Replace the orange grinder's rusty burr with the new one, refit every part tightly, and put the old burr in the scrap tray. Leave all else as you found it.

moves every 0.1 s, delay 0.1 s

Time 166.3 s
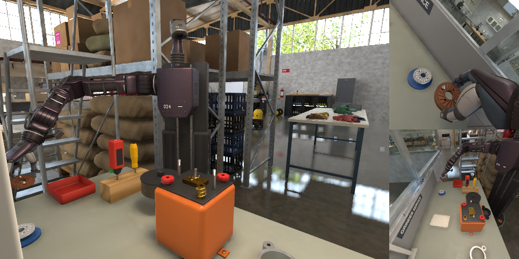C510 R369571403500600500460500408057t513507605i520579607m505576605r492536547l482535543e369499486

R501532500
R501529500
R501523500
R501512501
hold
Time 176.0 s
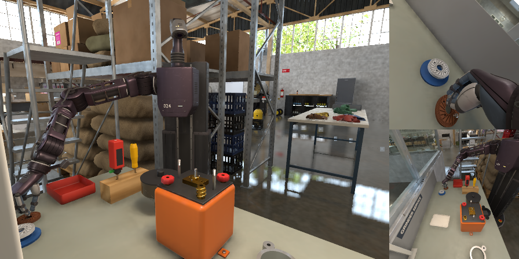C510 R375592398500600500460500409004t512529604i520546606m505545604r492534553l482533548e376511475

R511488484
R515492478
R517496474
R518499474
R518500474
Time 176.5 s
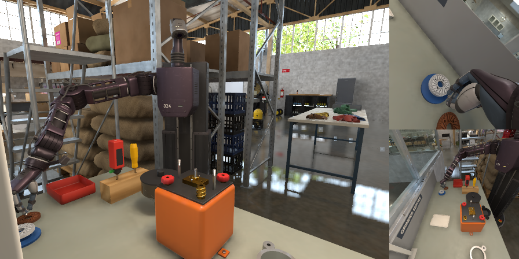C510 R381587388500600500460500409004t512529604i520546606m505545604r492534553l482533548e380509467

R516500476
R512503483499500500500
R507507491
R503506498
hold
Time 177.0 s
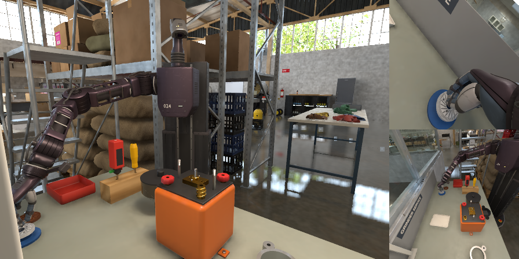C510 R388589377500600500460500408004t512529604i520546606m505545604r492534553l482533548e388512458

hold
hold
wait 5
R500499500
hold
hold
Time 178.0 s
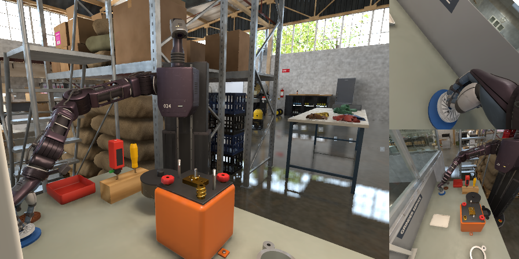C510 R387590377500600500460500409004t512529604i520546606m505545604r492534553l482533548e388513458

hold
R501502500
R501505500
R501505500
R501503501
hold
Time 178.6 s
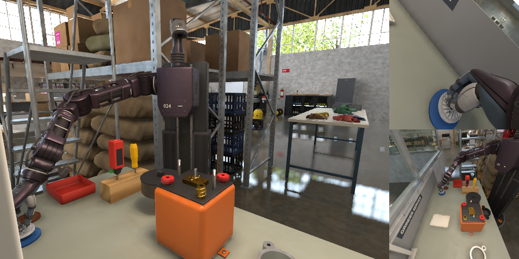C510 R387592377500600500460500409004t512529604i520546606m505545604r492534553l482533548e389514457

R501500500
hold
R502499500
R502499501
R502499501
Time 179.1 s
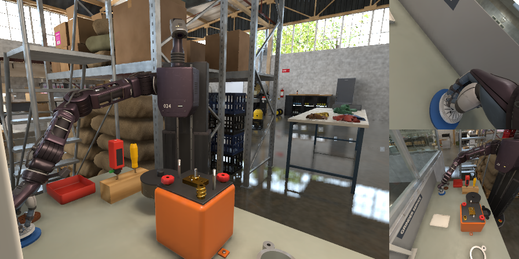C510 R388592377500600500460500408004t512529604i520546606m505545604r492534553l482533548e389515457

R502500502
R501500502
R500499502
R499499502
R499499501
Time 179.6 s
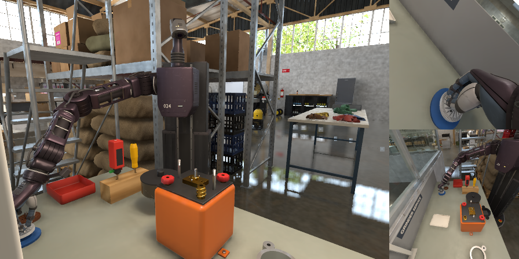C510 R387592378500600500460500409004t512529604i520546606m505545604r492534553l482533548e389515457

R500499500
R501499499
R501500498
R502500499e502497497
R503499500
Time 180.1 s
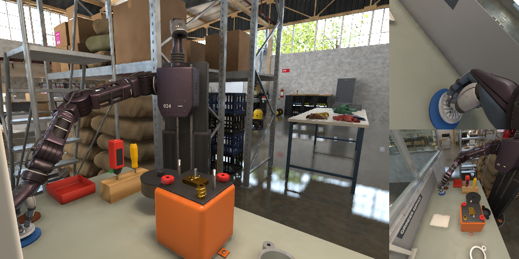C510 R387593377500600500460500408004t512529604i520546606m505545604r492534553l482533548e390515457

hold
R502499502
hold
R501499503501500500500
R500499502
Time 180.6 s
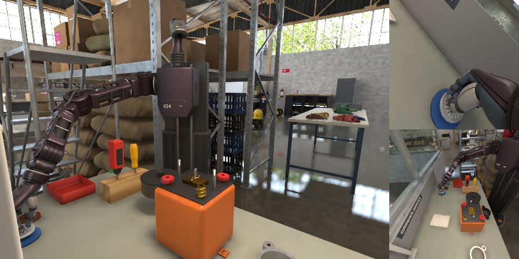C510 R388592377500600500460500408004t512529604i520546606m505545604r492534553l482533548e390514457

R499500501
R500501500
R501502500
R501502500
hold
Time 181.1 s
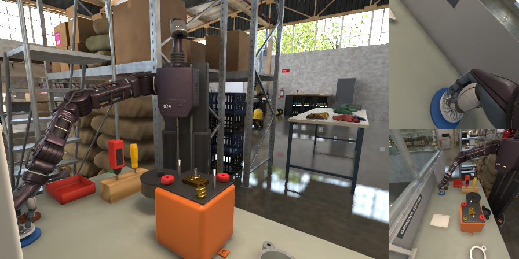C510 R387593377500600501460501408004t512529604i520546606m505545604r492534553l482533548e390514456

hold
hold
Rt500501500i500499499
Rt500499500i500499500
Rt500498500i500502500m500502500
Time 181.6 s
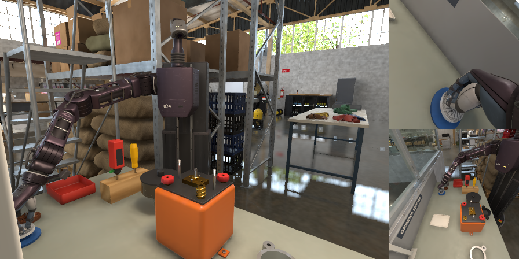C510 R387593377500600501460501408004t512529604i520546606m505545604r492534553l482533548e390515456

Rt500496500i500504500m500505500
Rt500494500i500509499m500508500r500500501
Rt500497500i500507499l500500501
Ri500504500m500505501r500500502
Rt501501500l500500501
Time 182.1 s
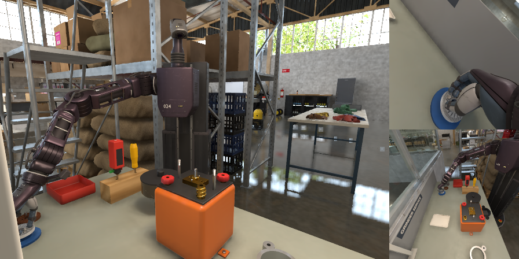C510 R387593377500600501460501408017t512524604i520554605m505552604r492534554l482533549e390515456

R501496501
R501492501l501500501
R501488500
R501487500
R502490501
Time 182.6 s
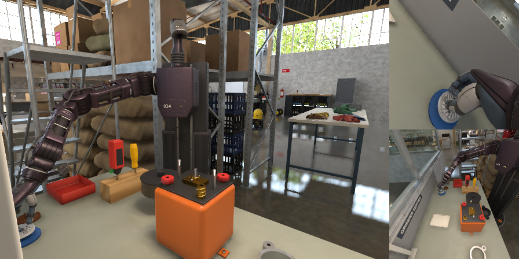C510 R387590377500600500460500408017t513525604i520555606m505554605r492534555l482533550e389513457

R501495501
hold
hold
hold
hold
R492500512
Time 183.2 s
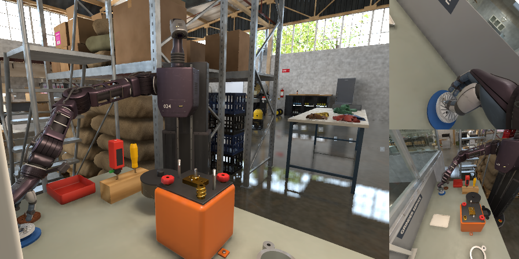C510 R387588377500600501460501408017t513525604i520555606m505554605r492534555l482533550e388512457

R483502524
R474504534
R470505539499500500500
R469505541e477495536
R469504541e481493532
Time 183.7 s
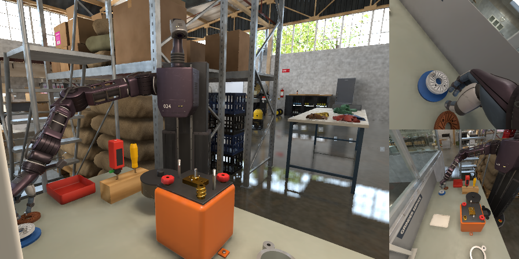C510 R375591392500600500460500409017t513525604i520555606m505554605r492534555l482533550e379511469

R474503534e486495527
R482503525
R491501514
R497500505
hold
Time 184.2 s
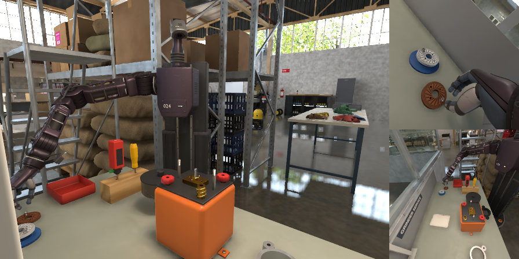C510 R365592405500600499460500408017t513525604i520555606m505554605r492534555l482533550e372509482

hold
hold
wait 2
R504507500
R507514501
R506514501
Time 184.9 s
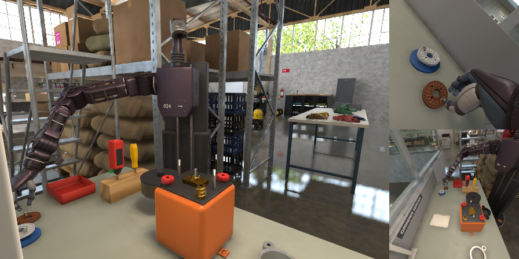C510 R365594405500600500460500408017t513525604i520555606m505554605r492534555l482533550e373509481

R503510501
R501507500
R501506500
R501503500
hold
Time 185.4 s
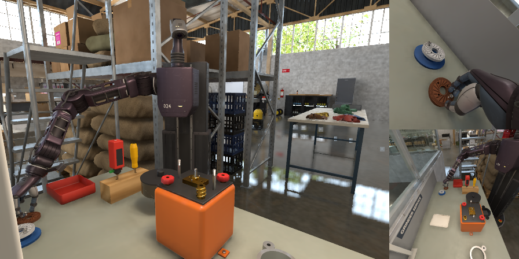C510 R366599405500600500460500409017t513525604i520554605m505554605r492534555l482533550e374513480

R501501501
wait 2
R501500501t500499501
R501498501501500501500t500504501i500494500m500495500
Rt500504500
Rt500506500i500494500m500495500
Rt500506500i500494500m500495500
Rt500505500i500494500m500495500
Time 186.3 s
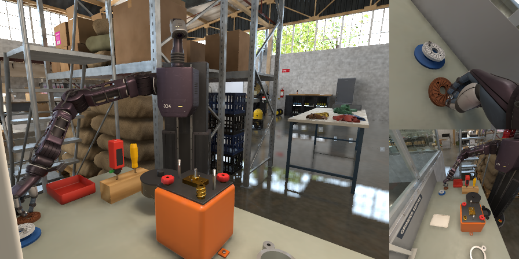C510 R366599406499600500460500409008t513529605i520549606m505549605r492534555l482533550e374513480

Rt500506500i500494500m500494500
Rt500504499i499497499m500499499
Rt500505498i499497498m500499498r500500499l500500499
Ri499499499r500500498l500500498
R501498500t501505498i500501500
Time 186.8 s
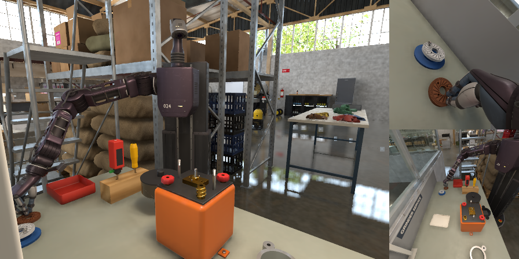C510 R366599405499600500460500408001t512531605i520543606m506546605r492534555l482533550e374513480

R501496500i500502500r500500498
R501496501
hold
hold
hold
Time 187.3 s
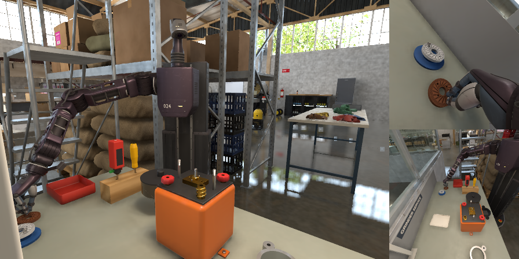C510 R366598406499600500460500408001t512531605i520543606m506547605r492534553l482533548e374513480

R501495500
R501490500
R502487498
R503486496
R504484494
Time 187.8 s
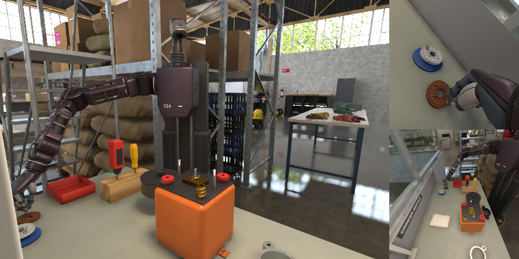C510 R366595405499600500460500409001t512531605i520543606m506547605r492534553l482533548e373511481

R505484492
R508486488
R511489483e505495485
R512494478e509497479
R513498475
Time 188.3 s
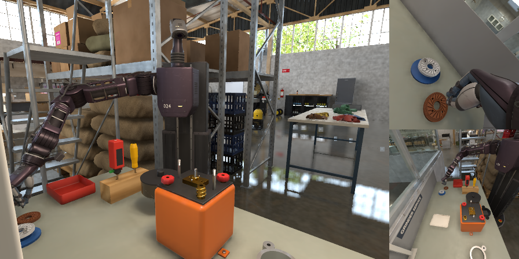C510 R370587399499600500460500409001t512531605i520543606m506547605r492534553l482533548e374507477

R514499474
R514499475
R513499476
R512501477
R509504485
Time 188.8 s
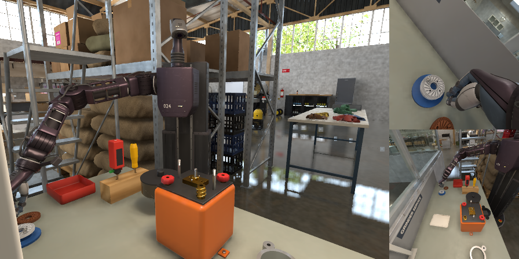C510 R376587386500600500460500408001t512531605i520543606m506547605r492534553l482533548e381509465

R505507493
R502505499
hold
hold
hold
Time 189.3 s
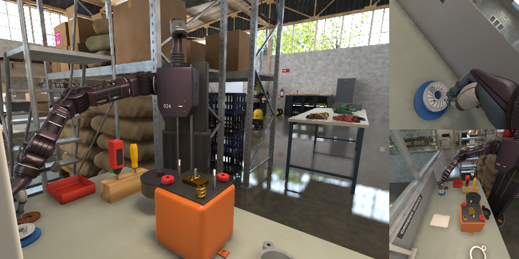C510 R378590381499600500460500408001t512531605i520543606m506547605r492534553l482533548e385511461

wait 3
R501503501
R501506501
R501505501
R502503501
R501501500
